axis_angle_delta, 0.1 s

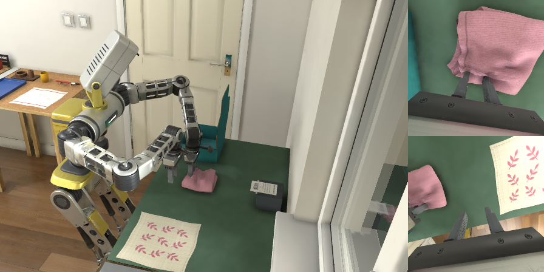R 403 -65 152, 0 1 -100, -5 -100 -1, 41. L 428 161 28, 0 0 -100, -3 -100 0, 30. Base. Camera 783 -1314 1124, -17 84 -51, 97 23 5

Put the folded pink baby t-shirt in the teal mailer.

right position: 0.0 0.0 0.0
left position: 0.0 -0.1 1.7
base: 0.0 0.0 0.0
